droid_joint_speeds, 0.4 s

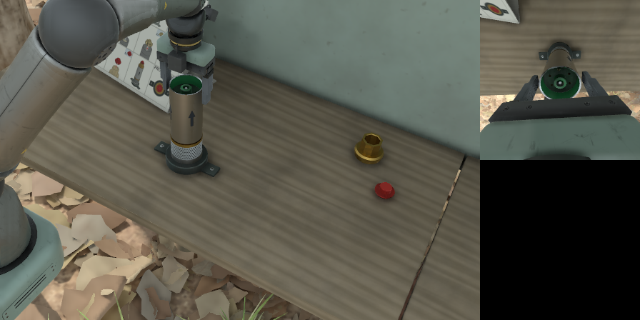R joints 69 34 70 106 -36 65 -169, 490 -136 209, 0 0 -100, 5 -100 0, 86. Torso joints 539. Base. Camera -305 -671 967, 63 31 -71, 50 -87 6

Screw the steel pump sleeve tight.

[0.01, 0.01, 0.01, 0.00, -0.01, 0.01, 0.12, 0.47, 0.000, 0.000, 0.000, 0.000]
